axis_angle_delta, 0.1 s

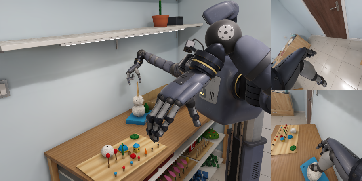R 231 -688 1064, -4 43 -90, 100 -2 -6, 40, tips 15 9 125, 15 84 126, 6 43 73, -10 40 65, -21 39 58. L 471 351 1248, 0 0 -100, -100 0 0, 96, tips 15 12 123, 21 -106 124, 4 -106 125, -13 -107 122, -28 -104 102. Camera 694 764 1489, -29 -91 -30, -95 32 -5

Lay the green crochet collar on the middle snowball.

right position: 1.0 3.6 -3.3; rotation: -0.14 0.80 -0.59 4.2; gripper: 4.5; thumb: 0.0 -0.4 0.0; index: 0.0 0.4 0.0; middle: 0.0 0.0 0.2; ring: 0.0 0.0 0.1; little: 0.0 0.0 0.1
left position: 0.0 0.0 0.0
